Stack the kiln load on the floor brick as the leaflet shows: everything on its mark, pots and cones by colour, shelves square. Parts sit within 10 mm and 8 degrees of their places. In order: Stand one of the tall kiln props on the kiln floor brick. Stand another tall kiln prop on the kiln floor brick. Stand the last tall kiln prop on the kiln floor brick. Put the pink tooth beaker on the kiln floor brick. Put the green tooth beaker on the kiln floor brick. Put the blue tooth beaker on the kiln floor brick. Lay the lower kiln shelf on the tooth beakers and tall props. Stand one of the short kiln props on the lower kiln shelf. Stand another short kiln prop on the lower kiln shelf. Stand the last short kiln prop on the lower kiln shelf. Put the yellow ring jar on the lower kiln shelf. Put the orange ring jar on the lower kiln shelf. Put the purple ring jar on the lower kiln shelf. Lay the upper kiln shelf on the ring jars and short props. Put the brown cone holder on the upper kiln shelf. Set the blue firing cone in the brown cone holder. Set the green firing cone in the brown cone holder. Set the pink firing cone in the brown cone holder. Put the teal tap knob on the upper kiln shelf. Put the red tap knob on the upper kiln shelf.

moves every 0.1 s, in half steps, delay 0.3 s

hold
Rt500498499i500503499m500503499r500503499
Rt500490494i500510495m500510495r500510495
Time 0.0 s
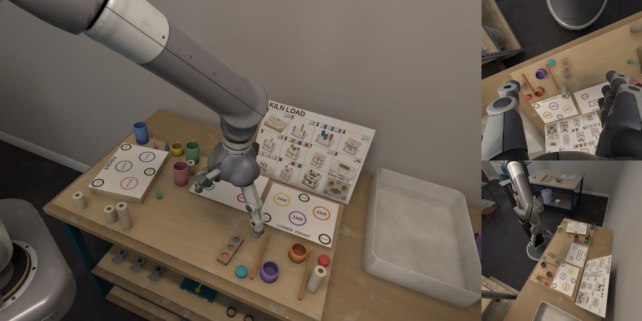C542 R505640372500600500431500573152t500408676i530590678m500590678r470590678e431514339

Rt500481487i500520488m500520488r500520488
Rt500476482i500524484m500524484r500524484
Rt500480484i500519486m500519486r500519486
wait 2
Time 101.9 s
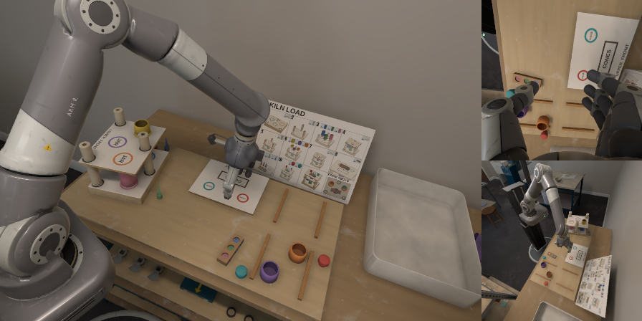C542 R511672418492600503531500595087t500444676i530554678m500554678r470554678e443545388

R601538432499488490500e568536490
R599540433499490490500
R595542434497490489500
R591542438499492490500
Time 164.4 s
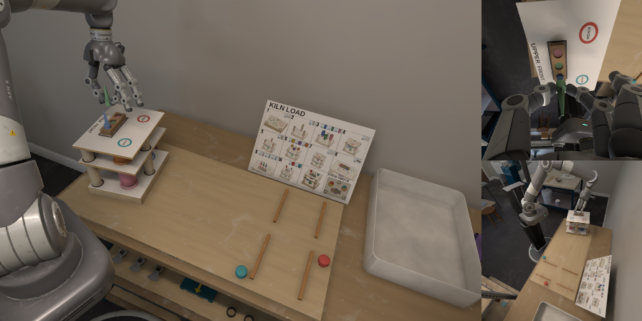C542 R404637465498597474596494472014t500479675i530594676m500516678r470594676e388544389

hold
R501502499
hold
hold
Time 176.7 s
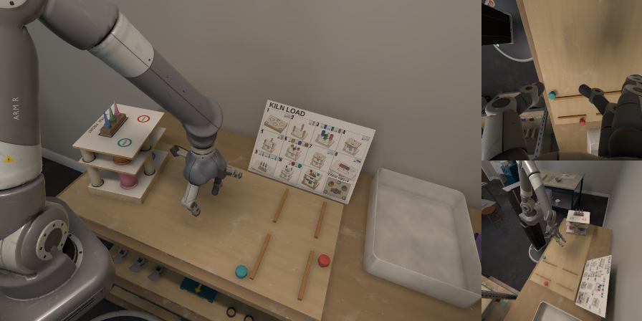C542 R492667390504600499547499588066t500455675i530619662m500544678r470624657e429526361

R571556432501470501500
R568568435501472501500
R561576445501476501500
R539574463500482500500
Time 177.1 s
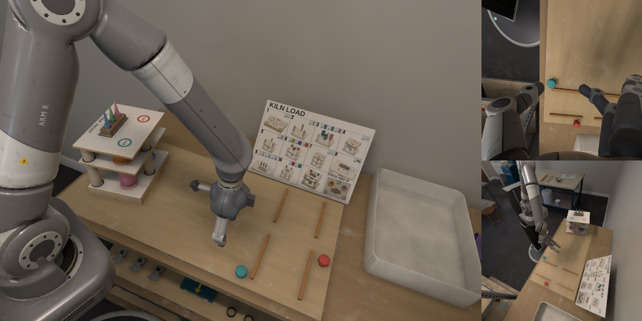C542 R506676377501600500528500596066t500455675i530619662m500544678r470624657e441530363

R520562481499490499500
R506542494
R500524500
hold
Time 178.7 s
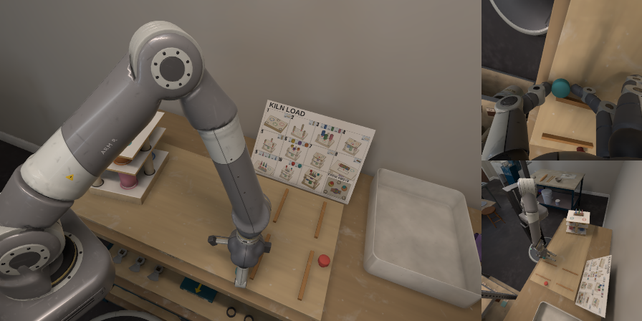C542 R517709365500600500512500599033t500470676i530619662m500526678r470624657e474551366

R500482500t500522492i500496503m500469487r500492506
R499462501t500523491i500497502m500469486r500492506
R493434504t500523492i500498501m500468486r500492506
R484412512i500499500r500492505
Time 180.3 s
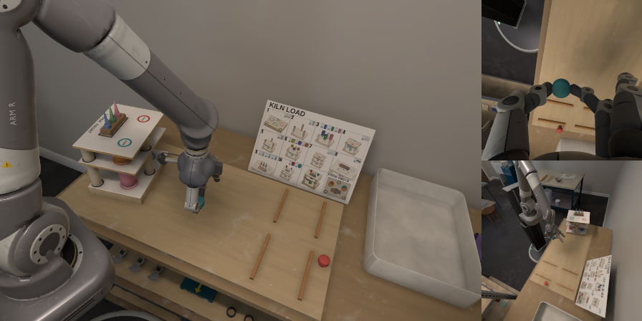C542 R480663395501600500518500598028t500472675i530608670m500524677r470599675e427523353

R408462574
R406462573500504503500
R406462573501506501500
R406464573500504500500
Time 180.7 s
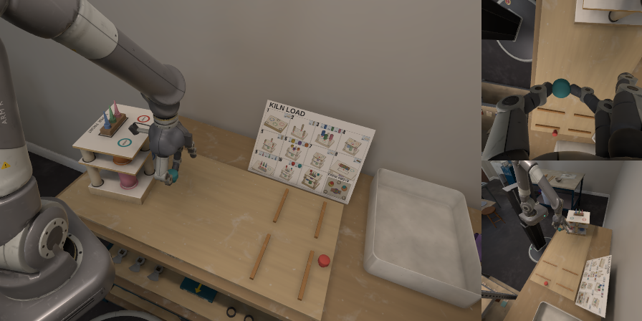C542 R457653413500600500522500598028t500472675i530608670m500524677r470599675e419521347

R406466573500504503500
R408472574501504501500e475506532
R414482569501504501500
R421494559501504501500
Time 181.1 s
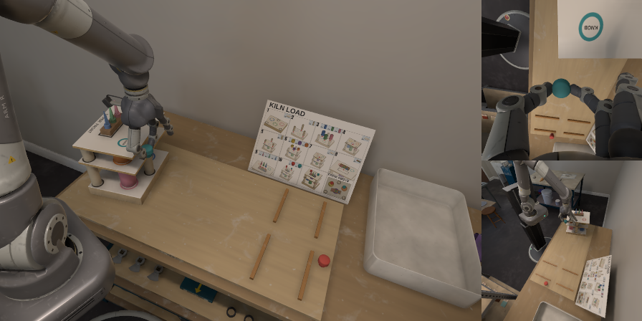C542 R439646428501600500525500597028t500472675i530608670m500524677r470599675e416521349

R448510541
R474522522
R491520508
R499514501
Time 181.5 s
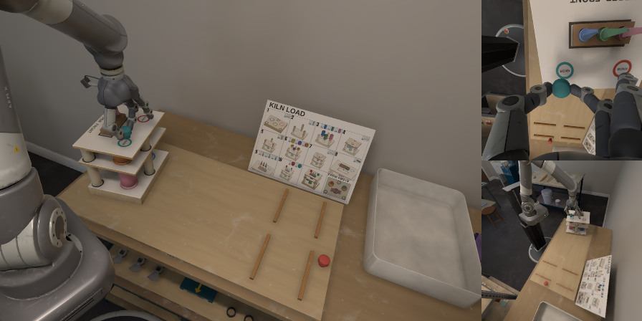C542 R420643442500600500528500596028t500472675i530608670m500524677r470599675e411523357

hold
R501502499
hold
hold
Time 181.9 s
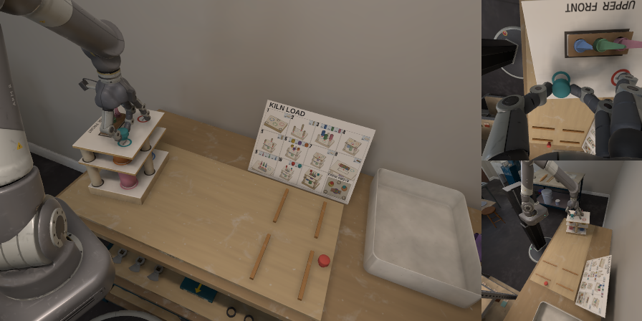C542 R418647444500600500528500596028t500472675i530608670m500524677r470599675e410525361

R499512499499502499500t500511496m500483494
R499524499499502496500t500499500m500499500
R497522500t500498500m500501500
R500510500t500498500m500502500
R501502499t500497500m500503500
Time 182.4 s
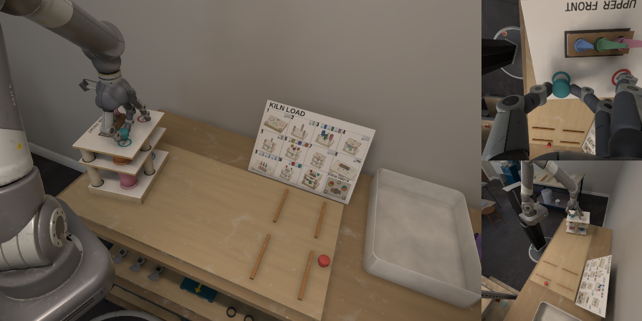C542 R418649444501600500529500596029t500472675i530608670m500524677r470599675e409525363

Rt500492500i500505497m500509500r500507496
Rt500489500i500507495m500513500r500515491
Rm500510500r500520487
Ri500511491
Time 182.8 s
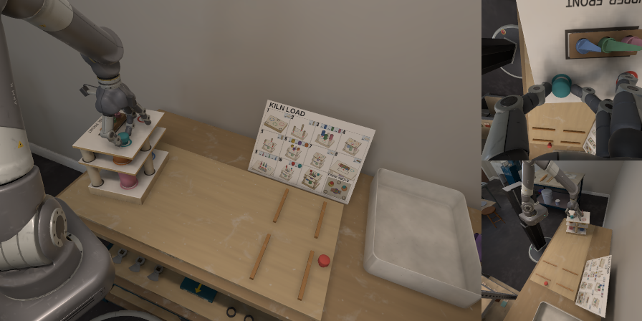C542 R418651444502600500529500596034t500469675i530608670m500527677r470599675e409525364

R500496500t500496501i500509492m500504501r500511491
R500476500t500494501i500509492m500506501r500507494
R506454497i500509492
R534444487500498500500i500507494m500503500r500503497
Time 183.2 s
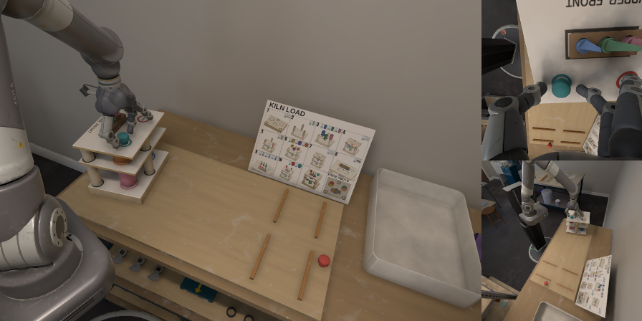C542 R418651444502600500529500596056t500459675i530616664m500539678r470618663e409525363

R567450472500496500500i500503497
R594482463499494501500i500505496
R611518457499492501500
R617536457500492500500i500505496
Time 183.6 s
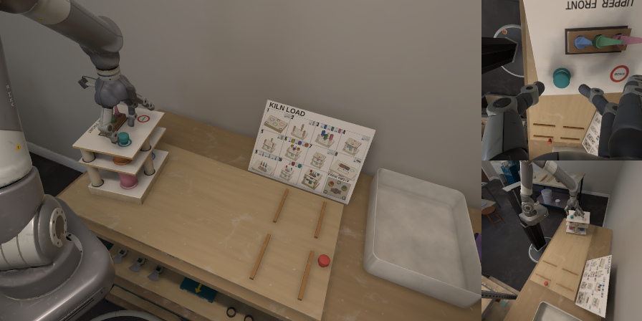C542 R421643443502600500529499596066t500454676i530621660m500544678r470623658e410523358

R617540455500494500500
R616540453500494500500
R616540453499494499500
R616538456499494499500
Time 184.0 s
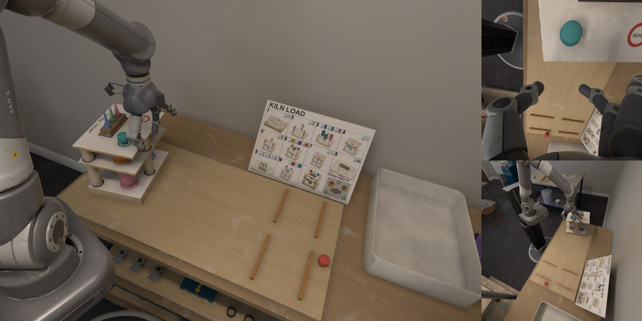C542 R444644434501600500523500597066t500454676i530624658m500544678r470624657e416522355

R614538454501494499500e533516535
R616540453501492499500
R614540454500492497500
R616538456499494499500
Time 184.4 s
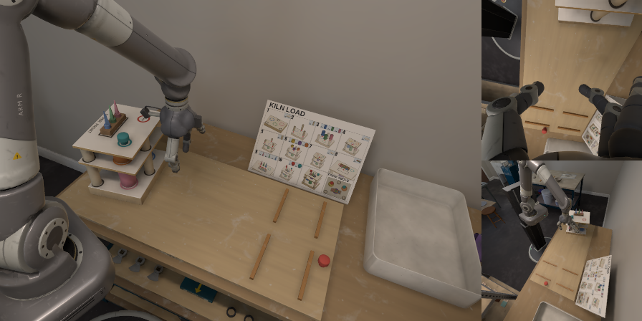C542 R473654422500600500518500598066t500454676i530625657m500544678r470624657e424525362

R616538456500494500500
R616540453501494499500
R616540453501494499500
R614538454501492499500
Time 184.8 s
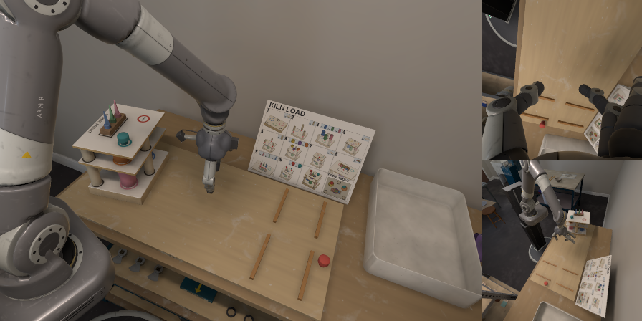C542 R498663412500600500512500599066t500454676i530625657m500544678r470624657e438531370

R614538454500492497500
R614540454500494497500e579552510
R616540456501494499500e580558506
R616540456501492499500
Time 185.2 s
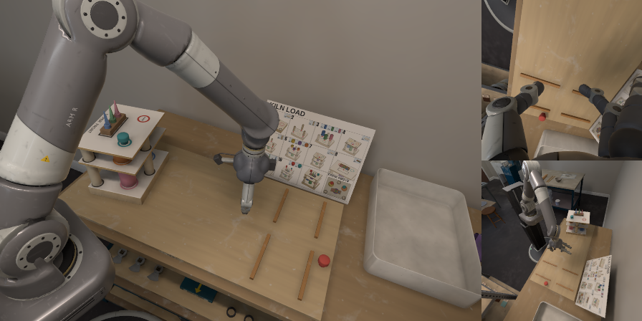C542 R521671403500600500507500600067t500454676i530625657m500544678r470624657e451538373

R614538454500492500500
R614540454500494500500
R614542457500494497500
R607544459500494497500
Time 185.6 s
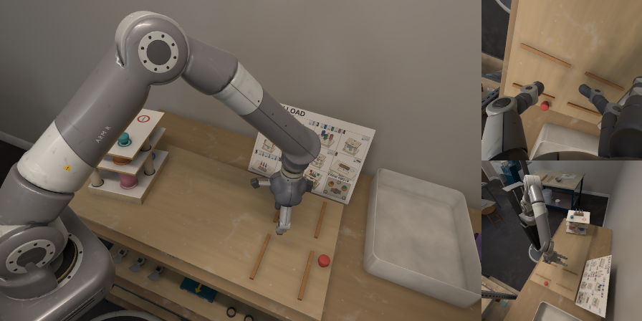C542 R549681391499600500501500600067t500454676i530625657m500544678r470624657e475555373

R596542464501494499500
R573538472
R547532483502498496500
R523522495
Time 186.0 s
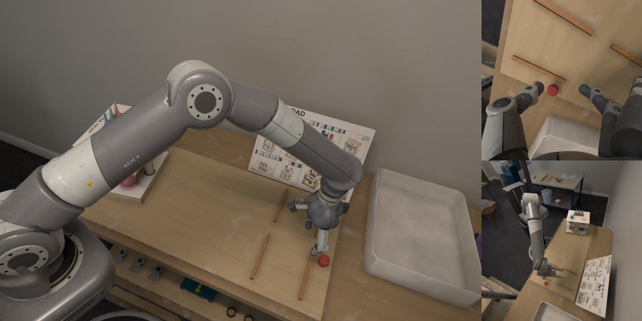C542 R573690381498600499496501600067t500454676i530625657m500544678r470624657e492574367

R507512502
R501506501
hold
hold
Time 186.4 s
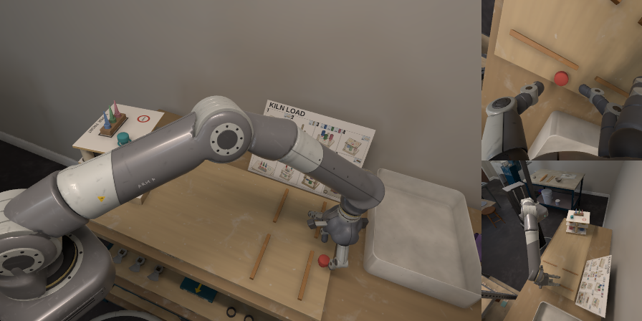C542 R582697378499600500495500600067t500454676i530625657m500544678r470624657e496581365

hold
R500524500t500509500m500491500
R500548500t500512500m500488500
R499556499499498501500t500512500m500488500
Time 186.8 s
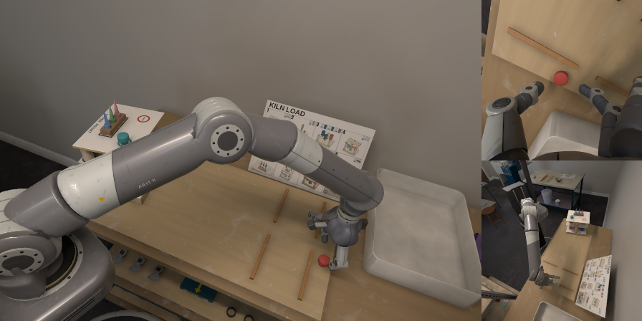C542 R583697378500600500495500600067t500454676i530625657m500544678r470624657e497581365

R500544500t500513500m500487500
R499524499t500506500m500496500
Rt500508498i500497502m500489497r500498502
R500500500t500504500i500499500m500496500r500501500
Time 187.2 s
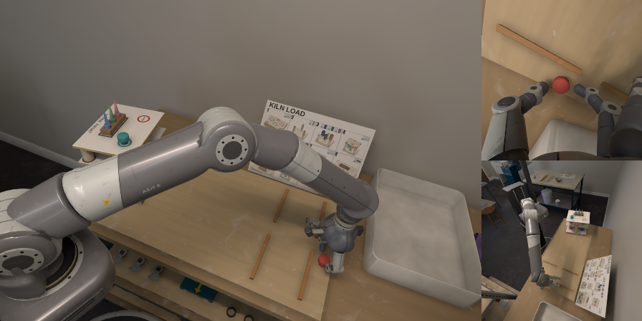C542 R582708378499600500494500600041t500466676i530625657m500531678r470624657e499588365

Rt500506498i500499500m500492498r500499501
R499496501t500514496i500496504m500480493r500494505
R499482501t500522492i500495504m500468486r500493506
R497464503t500523491i500492506m500466484r500492506e487476507
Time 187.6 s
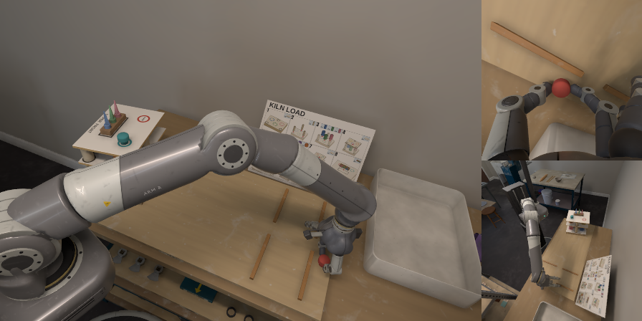C542 R583709378500600500494500600031t500471676i530623658m500525678r470624657e499588365

R477446514t500524491i500492506m500465484r500492506e473450515
R453436531i500492505r500492506e458428523
R424440548i500492505r500492505
R404452559i500492505r500492505
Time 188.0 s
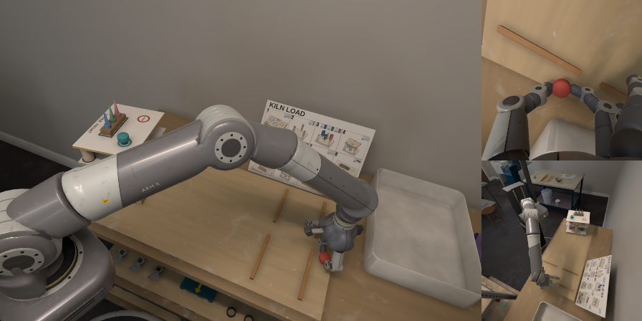C542 R582703378500600500494500600028t500473675i530616663m500524677r470616664e498586366

R397458566i500493504r500492505
R395458567i500493504r500492505
R394460565i500493504r500492505
R394460565e422446528
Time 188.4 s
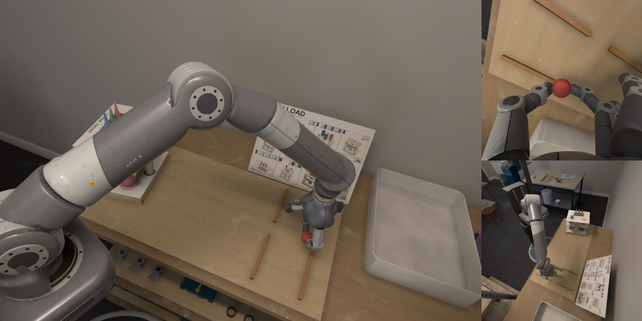C542 R564692389500600500494500600028t500473675i530607669m500524677r470607670e486568372

R395458567i500495503r500497501
R395458567i500494503
R395460567
R397460566r500497501
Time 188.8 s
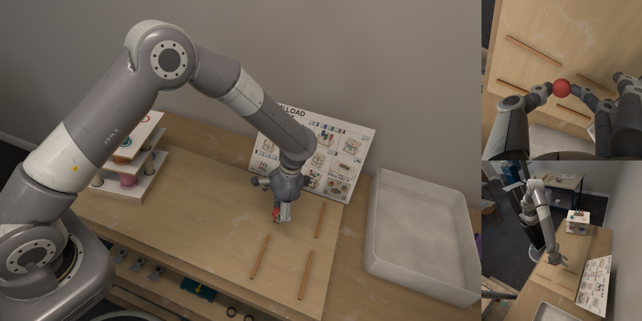C542 R541683404500600500494500600028t500473675i530600674m500524677r470598675e470554378

R397460566
R395460564
R394460566
R397460566e433478503
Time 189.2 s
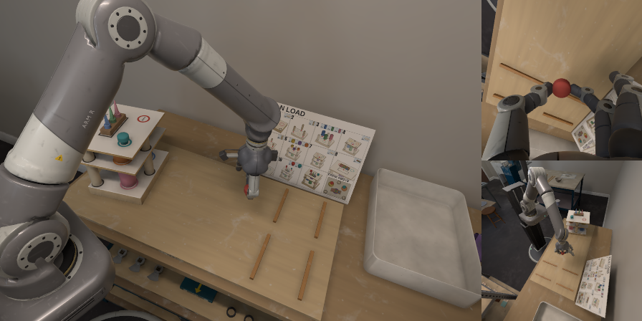C542 R518673419500600500494500600028t500473675i530595676m500524677r470596676e453544380

R397460566
R395460567
R397458566
R397458566
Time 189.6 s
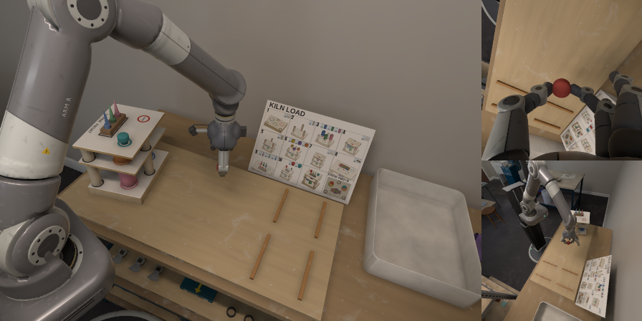C542 R495665434500600500494500600028t500473675i530595676m500524677r470595676e438537380

R397460566
R395460567
R397460566
R397462566
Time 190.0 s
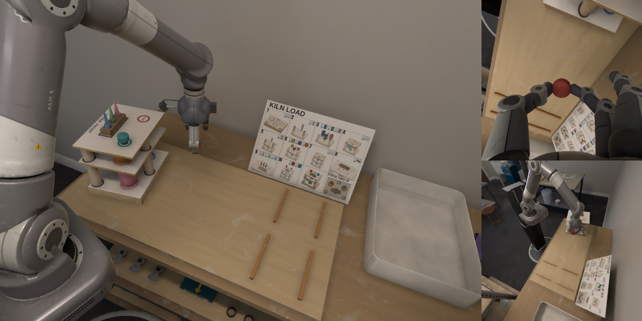C542 R472656448500600500494500600028t500473675i530595676m500524677r470595676e426534379

R394464566e457508516
R394468566
R400478563
R412492556
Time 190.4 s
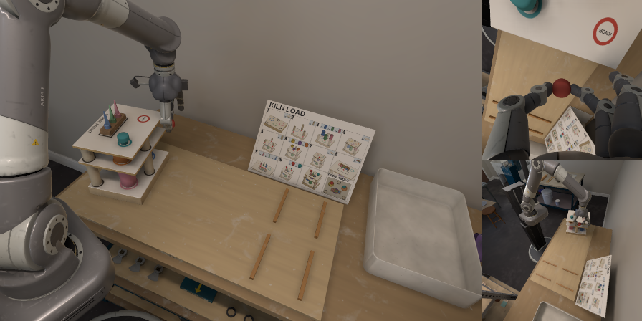C542 R449647463500600500494500600028t500473675i530595676m500524677r470595676e418534380

R438508540
R464520523
R486522508
R499516501
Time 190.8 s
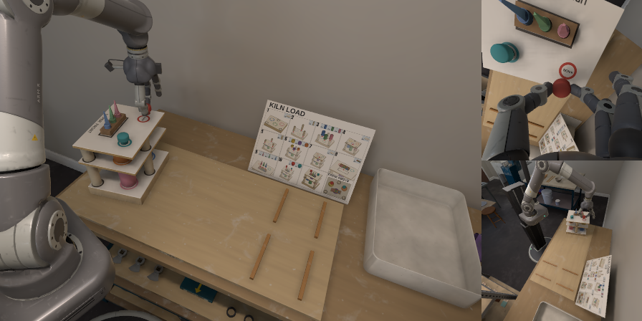C542 R428643476500600499494501600028t500473675i530595676m500524677r470595676e410537386

R501506499
hold
hold
hold
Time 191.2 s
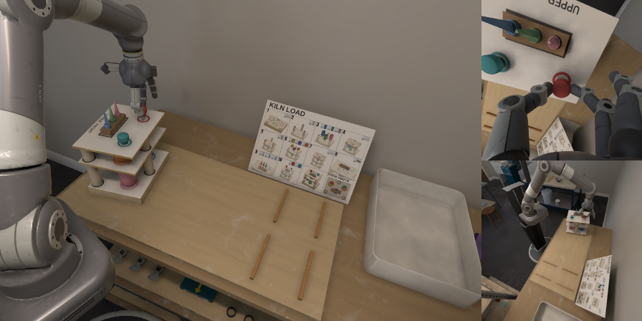C542 R425647478500600499494501600028t500473675i530595676m500524677r470595676e408540389

R501514499503500500500t500517494m500473489
R501524499504502499500t500506498m500490497
R501520499t500499500m500501500
R501510499t500498500m500502500
R501504499t500497500m500503500
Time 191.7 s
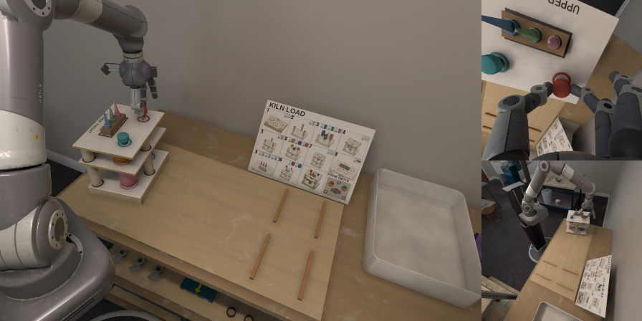C542 R425649478500600501494499600028t500473675i530595676m500524677r470595676e408540389

Rt500496500m500503500
Rt500487500i500514493m500513500r500514492
R500500500t500489500i500517491m500512500r500517491
Ri500521488m500509500r500517490
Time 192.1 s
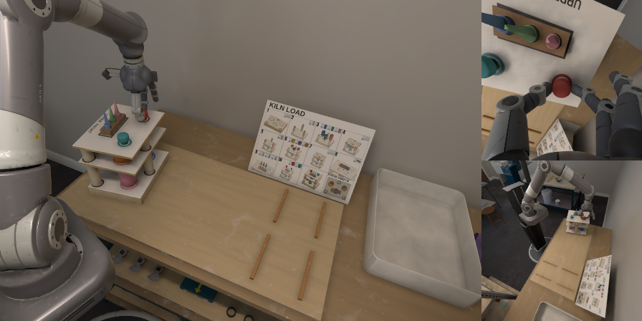C542 R425651478500600502495498600033t500471675i530595676m500527678r470595676e408540389

Ri500517488m500503500r500515490
R500498500t500496500i500512490m500503500r500513490
R500480500t500489500m500511500r500510492
R501458499t500484500i500503497m500516500r500506495
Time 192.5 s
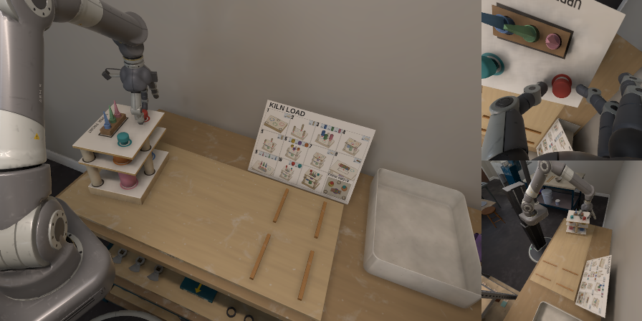C542 R425652478500600502495498600056t500460676i530615665m500539678r470612667e408540389

R506434489i500503497
R512420475t500491500i500503497
R528436443i500504497
R544464410i500505496
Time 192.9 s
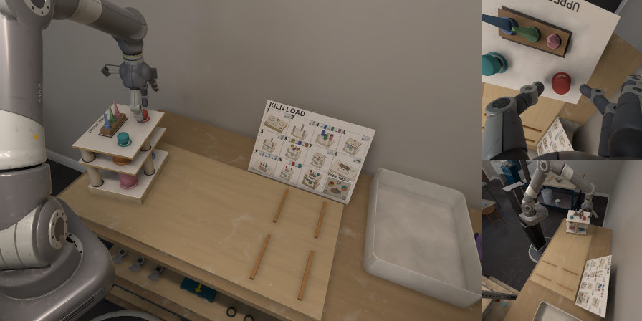C542 R425645478500600502495498600079t500449676i530617663m500551678r470623658e408537386

R553480394
R555486392i500505496
R555490392497500500500i500505496
R553490391
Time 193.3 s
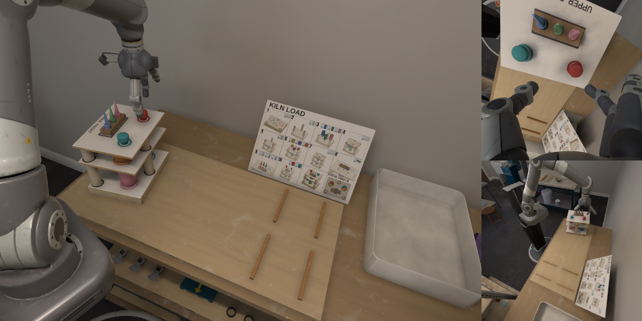C542 R431634466500600502495498600089t500443676i530618663m500555678r470624657e411530374

R556490391
R555492392496500501500
R552496398
R546500409496500498500
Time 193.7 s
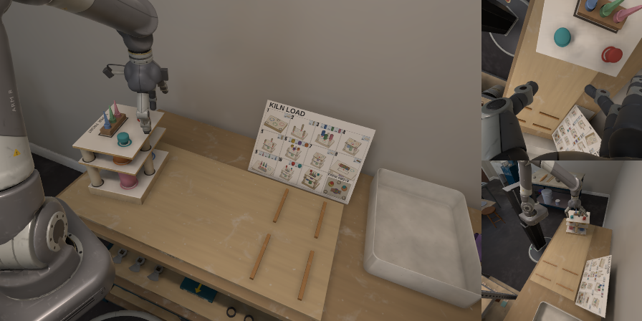C542 R444631439500600502494498600089t500443676i530624658m500555678r470624657e416521349

R534506429
R524510452
R513512476
R506512492
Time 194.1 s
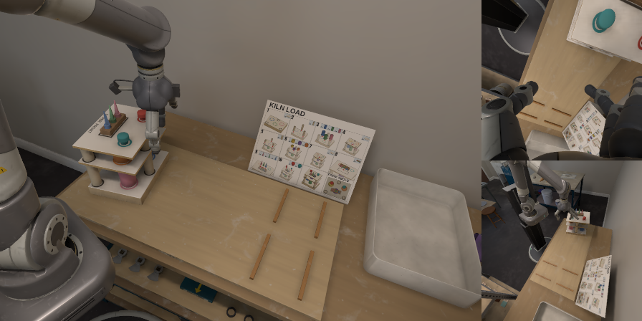C542 R454630420500600501494499600089t500443676i530625657m500555678r470624657e417520337

R501508499
hold
hold
hold
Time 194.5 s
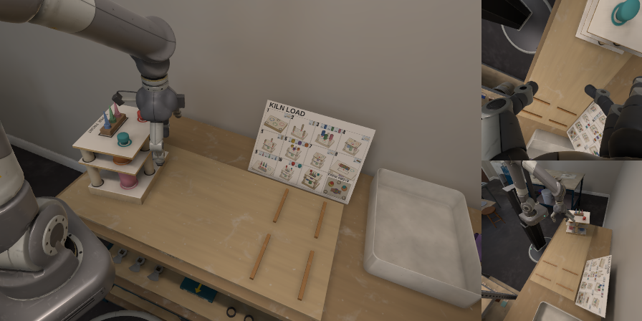C542 R457632413500600500494500600089t500443676i530625657m500555678r470624657e417519333

hold
hold
hold
hold
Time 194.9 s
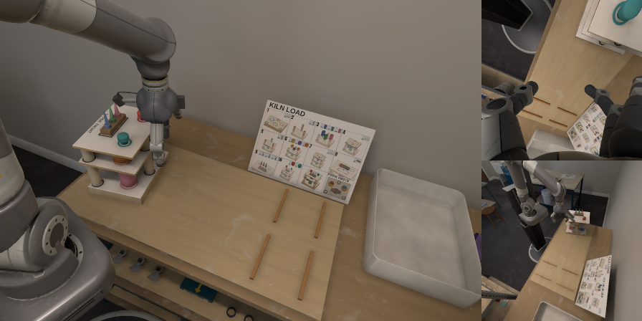C542 R457633413500600500494500600089t500443676i530625657m500555678r470624657e418519334

hold
hold
hold
hold
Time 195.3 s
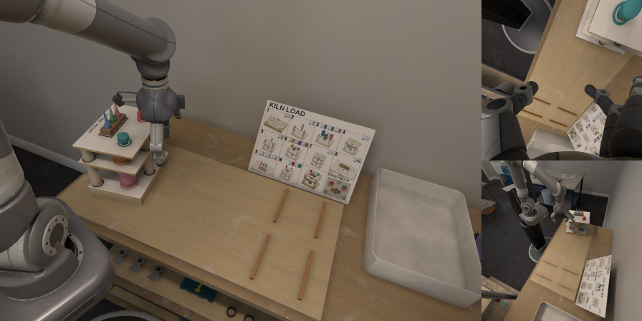C542 R457633413500600500494500600089t500443676i530625657m500555678r470624657e417519334

done
